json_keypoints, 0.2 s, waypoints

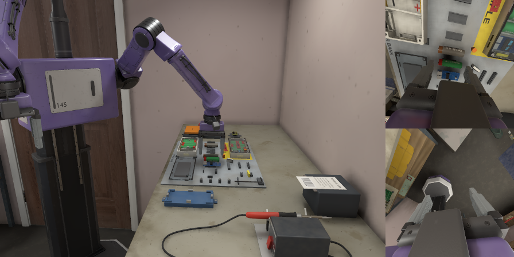R 416 -280 229, 0 0 -100, 0 -100 0, 94. L 460 379 53, -1 0 -100, 77 64 -1, 76. Base. Camera 1125 -410 439, -67 69 -27, 72 70 -1
{"right": {"points": [415.6, -280.1, 348.9, 415.6, -223.1, 228.9, 415.6, -337.1, 228.9]}, "left": {"points": [461.2, 378.8, 172.8, 496.9, 409.4, 52.4, 422.8, 348.4, 53.2]}, "base": [0.0, 0.0, 0.000]}

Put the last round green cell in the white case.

{"right": {"points": [414.8, -280.4, 349.0, 414.8, -223.4, 229.0, 414.8, -337.4, 229.0]}, "left": {"points": [461.4, 378.6, 163.5, 498.5, 408.7, 43.5, 424.0, 348.3, 43.6]}}
